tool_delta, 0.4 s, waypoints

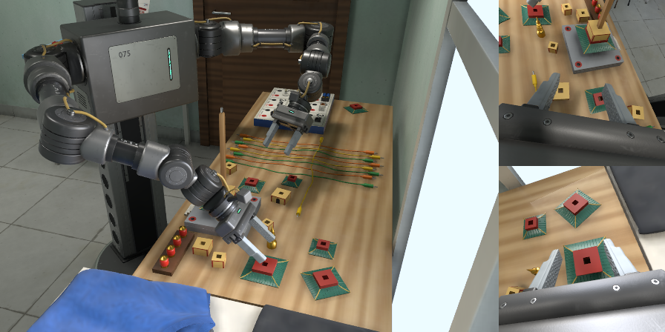R 42 690 795, 71 67 -23, -32 0 -95, 66. L 87 604 1137, -48 67 -57, -76 0 65, 67. Base. Camera 762, 0 51 86, 100 -1 0

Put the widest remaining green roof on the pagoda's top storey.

R466501530501500499500 L500500500 B500500500
